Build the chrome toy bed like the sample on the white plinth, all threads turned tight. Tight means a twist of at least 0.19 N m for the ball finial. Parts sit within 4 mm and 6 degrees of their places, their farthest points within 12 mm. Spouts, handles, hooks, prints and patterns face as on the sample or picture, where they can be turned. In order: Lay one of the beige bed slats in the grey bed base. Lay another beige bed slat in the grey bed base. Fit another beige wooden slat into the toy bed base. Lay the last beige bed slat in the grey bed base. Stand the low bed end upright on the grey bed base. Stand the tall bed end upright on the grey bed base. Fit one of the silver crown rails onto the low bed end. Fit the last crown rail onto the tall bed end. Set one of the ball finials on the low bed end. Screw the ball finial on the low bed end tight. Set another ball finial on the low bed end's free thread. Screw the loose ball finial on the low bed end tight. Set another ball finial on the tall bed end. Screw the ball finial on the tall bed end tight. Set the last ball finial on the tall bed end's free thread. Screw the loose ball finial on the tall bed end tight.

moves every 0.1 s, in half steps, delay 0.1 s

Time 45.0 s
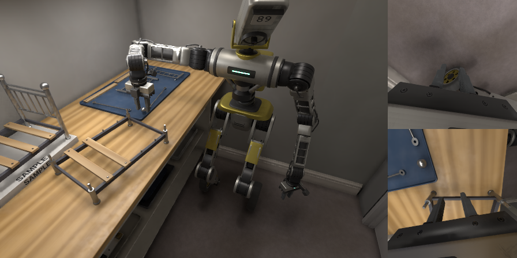C538 R441634461499600502591502459039e434590530 L629774436500600500404500473030e638656471

R500500502 B499500442
B500500451
B500500466
R500500498 B500500485
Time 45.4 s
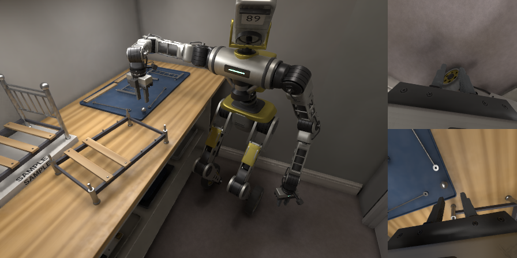C538 R438634479500600502584501446039e442590549 L620774426500600500401500488030e634656459

R501500496 L502500502
hold
R500500500
hold
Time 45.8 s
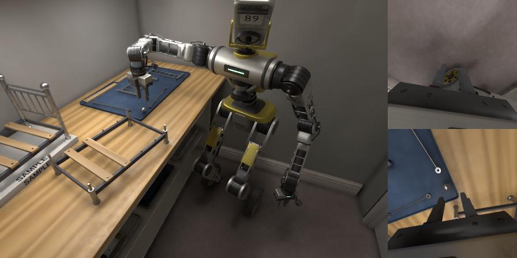C538 R438634479500600502584502445039e442590549 L620774426500600500401500488030e634656459

hold
hold
R478498517500508500500
R453494536502520500500
R437494546502540498500
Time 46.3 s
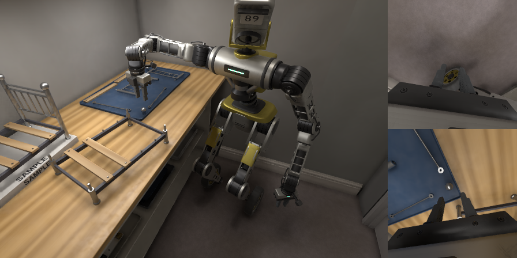C538 R433634483500600503580502440039e443591552 L620774426500600500401500488030e634656459

R433494546502558498500
R438494544504568501500
R442494543504570501497
R442494541504570501500
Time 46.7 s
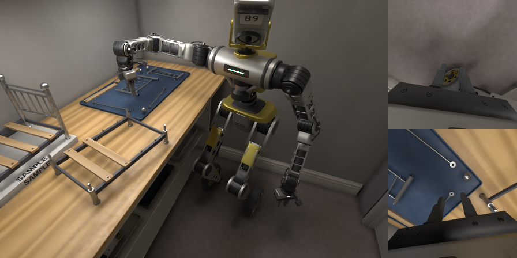C538 R419632493503600504542503409036e445592555 L620774426500600500401500488030e634656459

R444496541504570503500
R446498543504570503500
R448500545504570503500
R448502545503568504500
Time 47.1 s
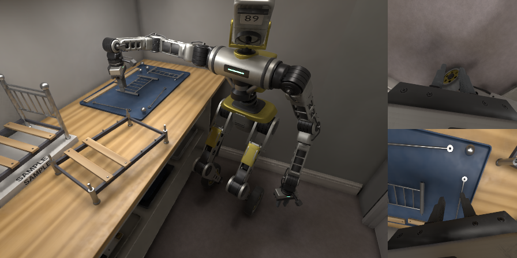C538 R407632502504600505490505401036e446593557 L620774426500600500401500488030e634656459

R449502546503568504500
R451504548503570504500
R453504550501570504500
R455506552501570504500
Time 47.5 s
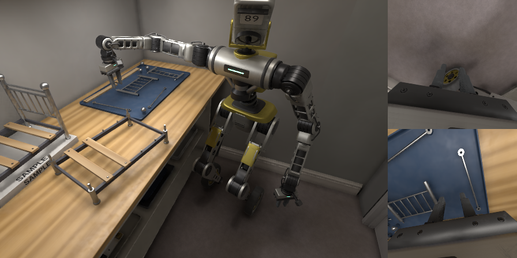C538 R397632513504600505441506420036e447593558 L620774426500600500401500488030e634656459

R456506555501570504500
R459508553501568506500
R459508553501568506500
R460508555499570504500
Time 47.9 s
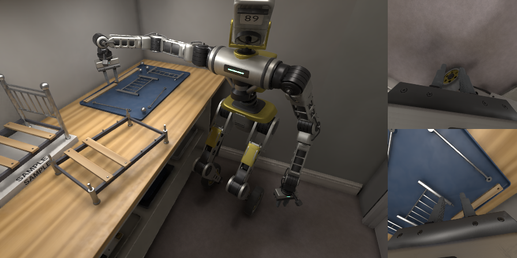C538 R387634525503600503408504461036e447593558 L620774426500600500401500488030e634656459

R460510555499570504500
R460510555499570504500
R462510557499568504500
R459514563499566504500
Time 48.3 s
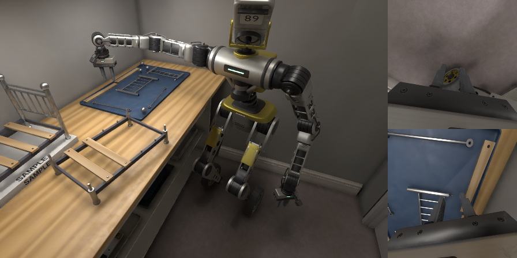C538 R379636537502600501401502514036e446593557 L620774426500600500401500488030e634656459

R457516567499558504500
R462520557499538504500
R474520541500518502500
R487512520
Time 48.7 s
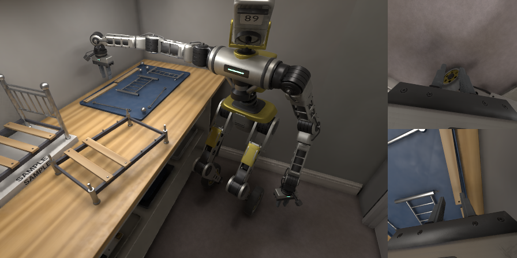C538 R371640550500600500410500544036e443593551 L620774426500600500401500488030e634656459

R495504505
hold
hold
hold
R500518500500500500464
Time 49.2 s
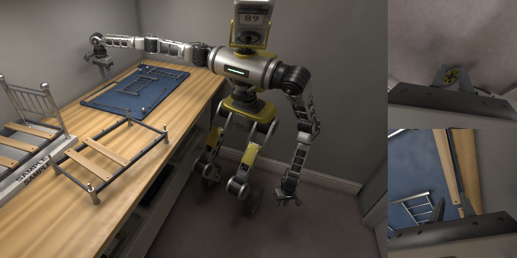C538 R371641550500600500410500543036e443593551 L620774426500600500401500488030e634656459

R498536500
R498548502
R498550500
R498542500
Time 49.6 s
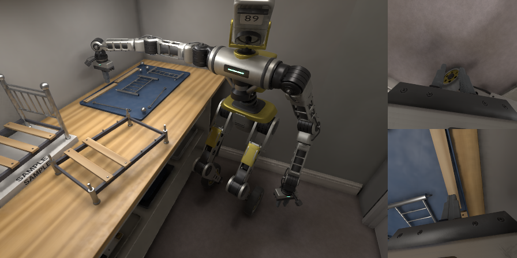C538 R370650551500600500410500544000e442594550 L620774426500600500401500488030e634656459

R498528500
R500518500
R500514500
hold
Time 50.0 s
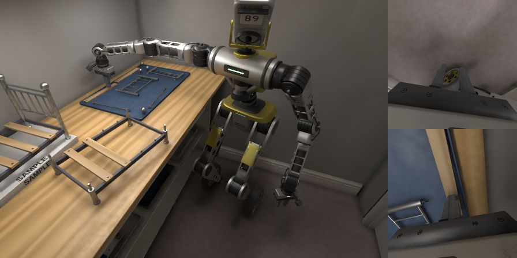C538 R370655550500600500410500543000e442595550 L620774426500600500401500488030e634656459

R500502500
R504502499
R511502495
R513502494
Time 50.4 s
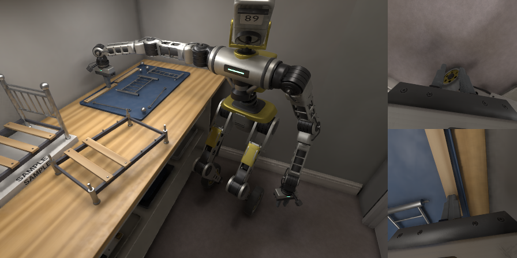C538 R371655550500600500410500543000e443595552 L620774426500600500401500488030e634656459

R513502494
R509502495
R504500499
R500492500
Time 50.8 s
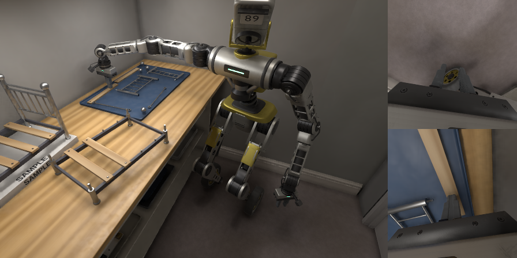C538 R373655549500600500410500543000e445595555 L620774426500600500401500488030e634656459

R498484502
R500478500
R500478500498500500539
R500482500
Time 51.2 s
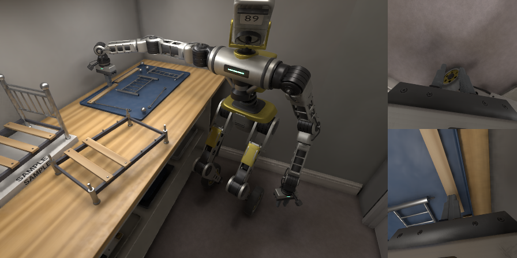C538 R373651549500600500410500543012e445594555 L620774426500600500401500488030e634656459

hold
R500498500
hold
hold
R498506500502492500500
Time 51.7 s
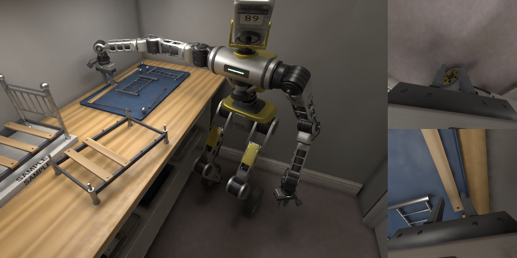C538 R373650549500600499410500543039e445594555 L620774426500600500401500488030e634656459

R496514499502484500500
R498524500500488500500
R500528500500494500500
R500524500
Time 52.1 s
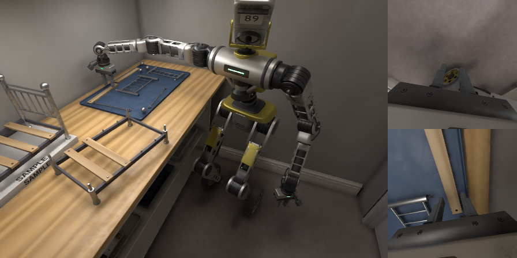C538 R373654549500600500407500536039e444595554 L620774426500600500401500488030e634656459

R500518500
hold
R500502500
hold
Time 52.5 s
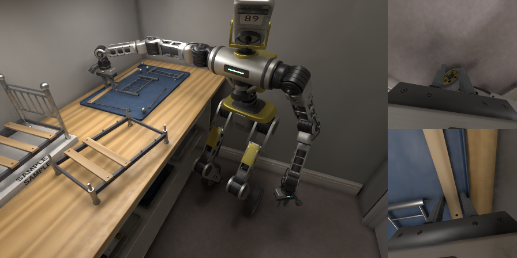C538 R373657549500600500407500536039e444595554 L620774426500600500401500488030e634656459

R500500500500500500461
hold
hold
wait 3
R500492500
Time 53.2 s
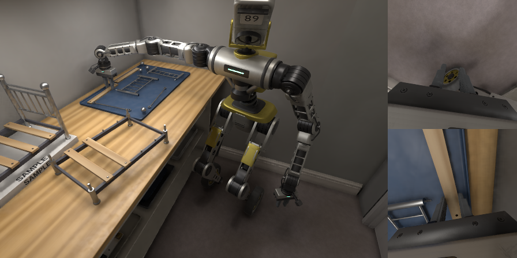C538 R373657549500600500407500536028e444595554 L620774426500600500401500488030e634656459

R500484500
R504474499
R508468497
R513466494
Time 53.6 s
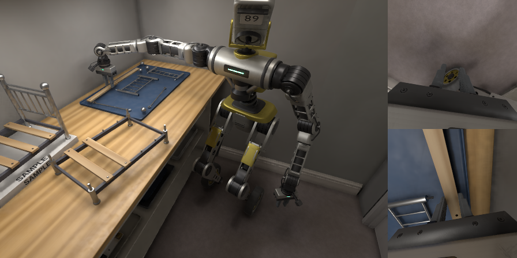C538 R373652549500600500407500536028e445594555 L620774426500600500401500488030e634656459

R515472494
R508484497
hold
hold
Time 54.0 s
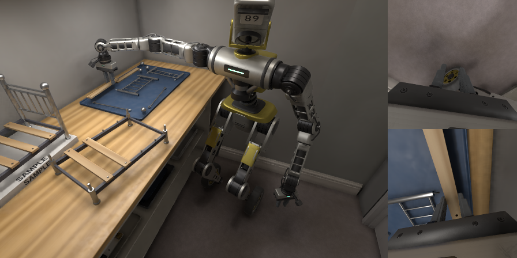C538 R375648548500600500407500536028e447594558 L620774426500600500401500488030e634656459

hold
hold
R515490476498498502500
R531480448497496504500
R543468421495486507500
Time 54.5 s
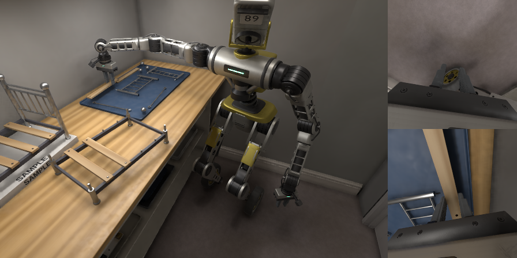C538 R378647544499600500406499535028e449593561 L620774426500600500401500488030e634656459

R547464401493476509500
R549464392490470511500
R546468385492464513500
R542472383494460515500
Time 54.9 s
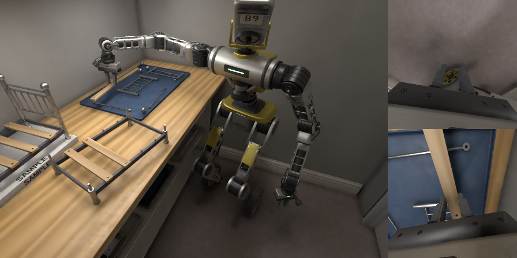C538 R388639523491599494402492517028e453592565 L620774426500600500401500488030e634656459

R538476380494460513500
R535480377496460512500
R533486377501460510500
R531492377505460507500
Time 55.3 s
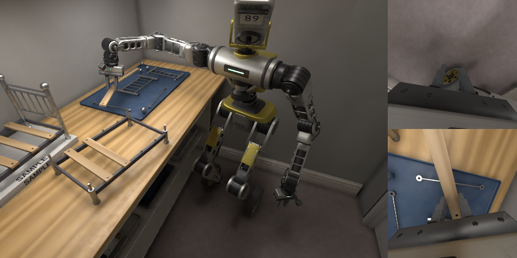C538 R395634496484598488402482487028e447593558 L620774426500600500401500488030e634656459

R530496379508458503500e454496421 Le500500500
R530498379510456499500
R528498379510456499500
R530506379511454495500
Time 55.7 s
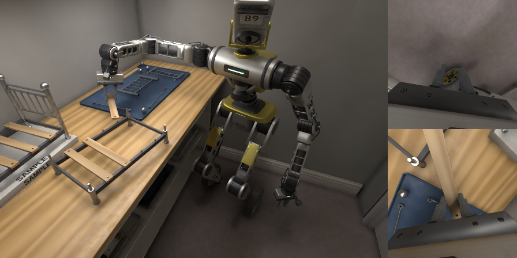C538 R402633469486598490412483455028e437592537 L620774426500600500401500488030e634656459

R530506381513454494500
R532508381513454492500
R532510381511456491500
R531512387509466491500
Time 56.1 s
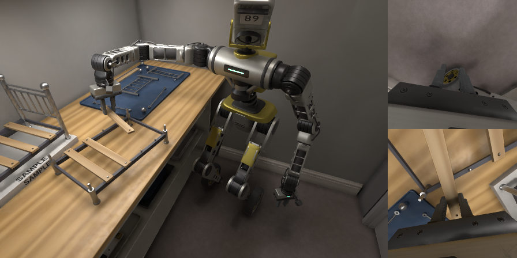C538 R408635443494600496433493426028e434591510 L620774426500600500401500488030e634656459

R528514399507476493500
R519520432503488496500
R511522463500496498500
R504514486
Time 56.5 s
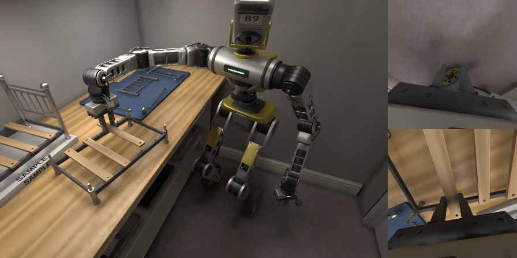C538 R414639425500600500445500417028e437592492 L620774426500600500401500488030e634656459

R501504496
hold
hold
R500502500
R500504500
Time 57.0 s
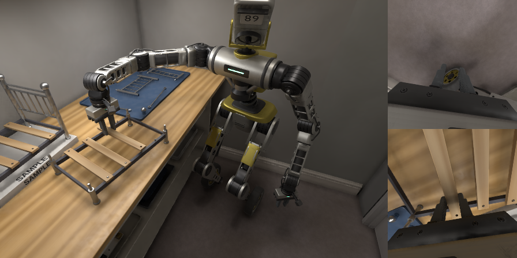C538 R414640424500600500445500417028e437592492 L620774426500600500401500488030e634656459

R498506500500502500500
R498508502
R500508500
R500508500
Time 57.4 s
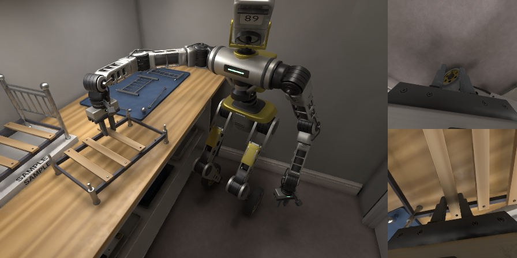C538 R414641424500600500444500417028e437593492 L620774426500600500401500488030e634656459

R500510500
R500510500
R500510500
R500508500
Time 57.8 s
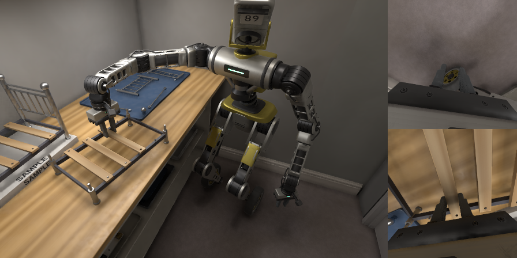C538 R414643424500600500444500417028e437594492 L620774426500600500401500488030e634656459

R500508500
R500508500
R500508500
hold
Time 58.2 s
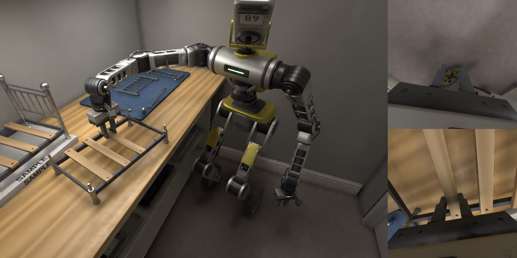C538 R414644424500600500444500417028e437594492 L621774426500600500401500488030e634656459

R500500500
hold
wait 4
R500500500500500500511
hold
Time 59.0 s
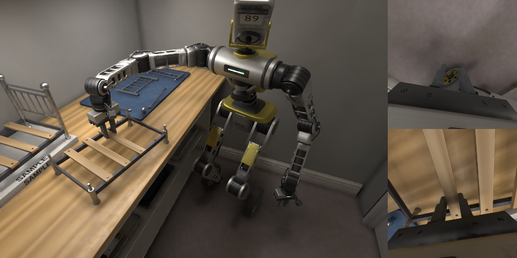C538 R414644424500600500444500417036e437594492 L620774426500600500401500488030e634656459

hold
hold
hold
R499488506
R498474518
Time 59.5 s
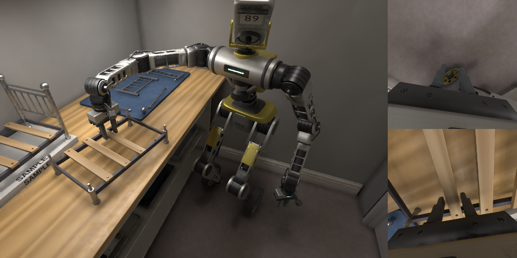C538 R414644424500600500444500417039e437594492 L620774426500600500401500488030e634656459

R493470550500496500500
R487478583500490500500
R480484606498482500500
R478484616496472499500
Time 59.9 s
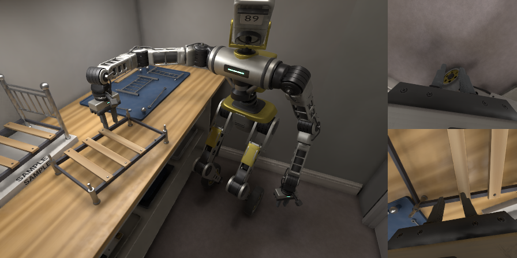C538 R411638440499600499450499413039e434593509 L620774426500600500401500488030e634656459

R478486622496464499500
R476488622498460500497
R474490622498458500500
R474490622498458500500
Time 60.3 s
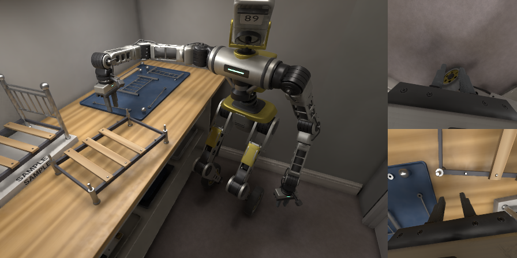C538 R406635467500600496478496403036e436593534 L620774426500600500401500488030e634656459

R472492621498458502500
R470496621498458502500
R470498621498456502500
R470500621500456502500
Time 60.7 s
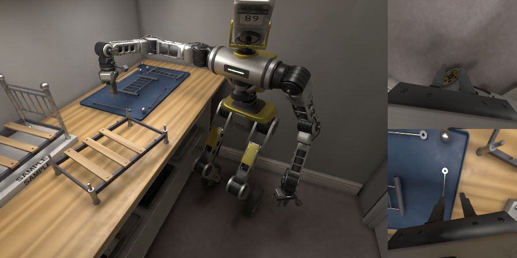C538 R400634494500600494510494401036e444593553 L620774426500600500401500488030e634656459

R470504621502456502500
R471506623502454502500
R473508624502454502500
R475508624502454502500
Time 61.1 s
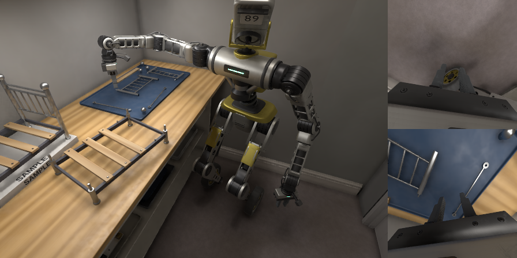C538 R394635521501600494542495410036e452592564 L620774426500600500401500488030e634656459

R478508622501452504500e528504532
R480506622503452504500e525506527
R481506625504452503500e518502519
R481506625504452503500e512502514
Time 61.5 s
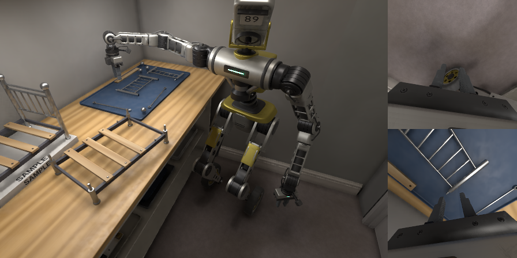C538 R389637548500600496571497430036e458593570 L621774426500600500401500488030e634656459

R483508627506454503500e507498505
R485508625506456503500e498494500
R486506621504464501500e487498488
R485508615504476501500
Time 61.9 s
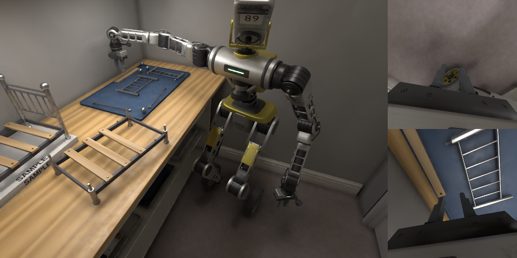C538 R386638576500600498589499455036e458593570 L621774426500600500401500488030e634656459

R488512587504486501500
R493514556
R494510527
hold
